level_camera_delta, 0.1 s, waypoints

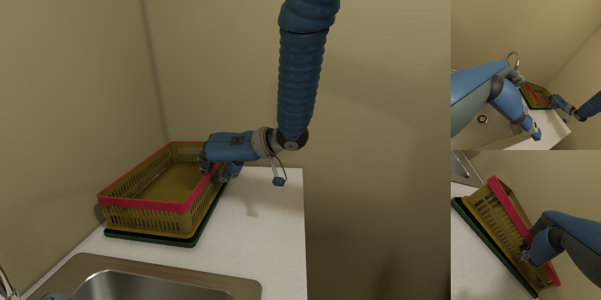R -73 373 743, -33 78 53, -90 -43 7, 0, tips 27 59 197, 37 84 198, 8 84 199, -22 89 193. L -79 202 94, 32 31 89, 91 17 -38, 154, tips 26 17 196, 37 -167 198, 7 -168 200, -22 -169 194. Camera 468, -3 36 93, 100 9 0

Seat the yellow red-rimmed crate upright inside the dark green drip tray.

R500512500501500502500t502521493i500492497m500491495r500497498 L500500500500500500500
